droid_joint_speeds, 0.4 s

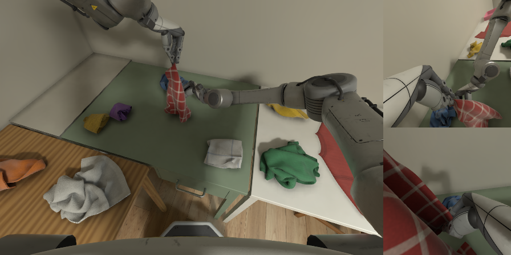R joints 69 34 -98 70 -62 -12 -138, 724 70 852, 5 86 -50, 100 -5 1, 0, tips 18 47 134, 26 55 136, 3 52 135, -11 51 132. L joints 126 44 -145 96 14 17 112, 683 62 1063, -1 0 -100, -61 79 0, 0, tips 17 -44 135, 26 -54 136, 5 -51 135, -11 -51 132. Torso joints 704. Base. Head 0 53. Camera 131 0 1393, 59 0 -80, 0 -100 0

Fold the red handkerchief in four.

[0.00, 0.00, 0.00, 0.00, 0.00, 0.00, 0.00, 1.00, 0.000, 0.000, 0.000, 0.000, 0.000, 0.000, 0.000, 0.003, 0.002, 0.000, 0.000, 0.000, 0.00, 0.00, 0.00, 0.00, 0.00, 0.00, 0.00, 1.00, 0.000, 0.000, 0.000, 0.000, 0.000, 0.000, 0.000, 0.000, 0.000, 0.000, 0.000, 0.000, 0.000, 0.000, 0.000, 0.000, 0.00, 0.00]
